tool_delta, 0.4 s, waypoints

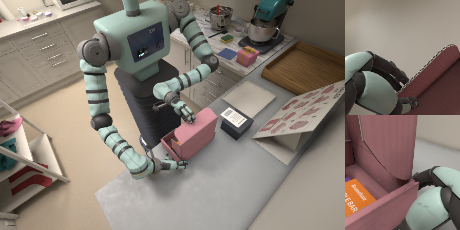R -33 737 297, 30 73 62, 92 -3 -40, 81, tips 13 -11 103, 18 89 104, 3 89 105. L 31 548 381, 51 59 -63, -37 81 45, 16, tips 13 -27 104, 18 -57 105, 3 -56 106. Base. Camera 1676, -6 79 60, 100 7 0

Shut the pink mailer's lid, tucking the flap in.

R500500500t500501500i500500500m500500500 L499498486491500501524t500516501i499489501m501488500 B500501500
